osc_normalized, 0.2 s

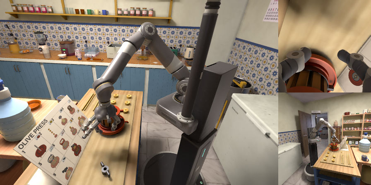R 230 482 155, 1 2 -100, 31 95 2, 48, tips 0 -37 176, 30 125 157, 0 34 178, -30 124 157. Base. Camera -356 738 758, 66 -56 -49, -63 -77 3

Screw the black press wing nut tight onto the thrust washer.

[-0.224, 0.149, -0.104, 0.003, -0.005, 0.112, 0.36, 0.000, 0.000, 0.000, 0.000, 0.000, 0.000, 0.000, 0.000, 0.000, 0.000, 0.000, 0.000, 0.000, 0.000, 0.000]
